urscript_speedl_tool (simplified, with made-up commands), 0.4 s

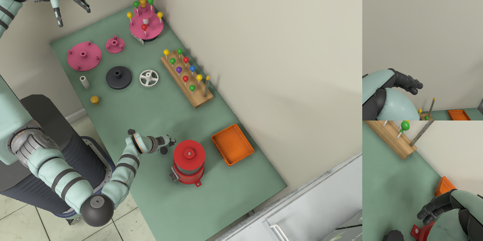R -78 1254 417, 1 100 0, 90 -1 44, 41, tips 12 12 104, 17 66 105, 4 66 105. L -346 811 707, 51 53 -68, -81 2 -59, 81, tips 13 10 103, 18 -89 104, 3 -89 105. Camera 1335, 0 92 39, 100 0 0

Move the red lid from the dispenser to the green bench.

right: speedl(in_tool([-0.045, 0.025, -0.226, 0.00, 0.01, 0.67]), a=5)
right: rq_move(117)
right: set_thumb([0.001, -0.003, 0.000])
right: set_index([0.000, 0.005, 0.000])
right: set_middle([0.000, 0.000, 0.000])
left: speedl(in_tool([0.000, 0.000, 0.000, 0.00, 0.00, 0.00]), a=5)
left: rq_move(0)
left: set_thumb([0.000, 0.000, 0.000])
left: set_index([0.000, 0.000, 0.000])
left: set_middle([0.000, 0.000, 0.000])
